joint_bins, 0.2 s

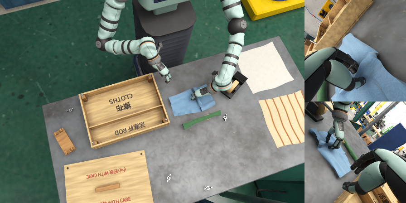R joints 15 32 -26 133 48 -96 55, 402 -136 982, 16 7 -98, 91 36 18, 30, tips 13 18 104, 18 61 105, 3 60 105. L joints 59 21 -59 51 115 -67 -48, 522 24 863, 0 -2 -100, 0 100 -2, 16, tips 13 -26 104, 17 -54 105, 3 -54 105. Torso joints 337. Base. Camera 849 -361 2091, -29 10 -95, 31 95 1

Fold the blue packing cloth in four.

128 128 128 128 128 128 128 96 128 128 128 128 128 128 128 128 128 128 129 128 129 128 128 128 25 129 122 126 128 132 127 128 130 127 128 128 128 128
